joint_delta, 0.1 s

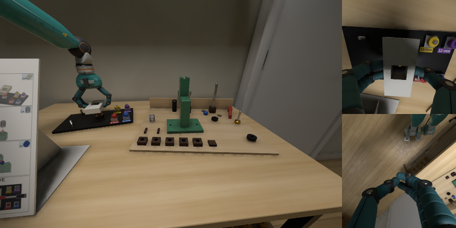R joints 98 91 -54 126 118 -102 -28, 332 -272 336, 0 1 -100, 0 100 1, 0, tips 0 -7 145, 12 3 146, -12 3 146. L joints 75 101 -97 83 -69 58 -45, 363 616 66, -1 1 -100, 81 -59 -1, 50, tips 0 34 134, 12 -33 133, -12 -33 133. Torso joints 466. Base. Head 37 26. Camera 181 55 266, 72 54 -44, 60 -80 0

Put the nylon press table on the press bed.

Rt500501500i500499499m500499499 L500501500503497497504485t500484494i500511497m500511497 B500500500
